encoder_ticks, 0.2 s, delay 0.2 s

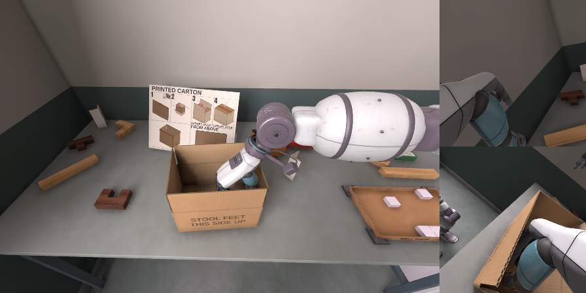R joints 109 55 -94 129 89 -61 -18, 502 -104 937, 0 -20 -98, 1 98 -20, 20, tips 22 26 154, 29 64 151, 6 70 153. L joints 97 85 -66 116 42 -86 83, 661 604 1100, 17 15 -97, -59 -78 -22, 46, tips 21 -13 153, 21 -103 155, 8 -54 92. Torso joints 453. Base. Head -7 43. Camera 212 -10 1416, 73 -9 -68, -12 -99 0
3293,2678,981,3513,3063,1353,1842,20,22,26,154,29,64,151,6,70,153,3156,3017,1295,3366,2525,1065,2994,46,21,-13,153,21,-103,155,8,-54,92,453,0,0,2048,1970,2534

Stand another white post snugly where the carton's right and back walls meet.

3331,2594,958,3466,3071,1255,2015,22,22,27,154,29,68,154,6,71,154,3156,3018,1295,3367,2525,1065,2994,46,21,-13,153,21,-103,155,8,-54,93,453,0,0,2048,1970,2534
